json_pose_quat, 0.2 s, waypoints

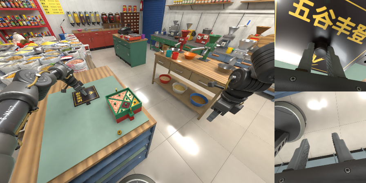R 388 -365 192, 1 0 -100, 54 -84 1, 46. L 715 455 41, 19 -20 -96, 72 69 0, 24. Base. Camera 134 0 571, 75 0 -66, 0 -100 0
{"right": {"position": [0.388, -0.365, 0.192], "rotation": [0.002, 0.959, 0.284, 0.004], "gripper": 0.046}, "left": {"position": [0.715, 0.455, 0.041], "rotation": [0.127, 0.389, 0.911, -0.054], "gripper": 0.024}, "base": [0.000, 0.000, 0.000]}

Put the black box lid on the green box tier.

{"left": {"position": [0.714, 0.454, 0.054], "rotation": [0.127, 0.385, 0.912, -0.054], "gripper": 0.000}}
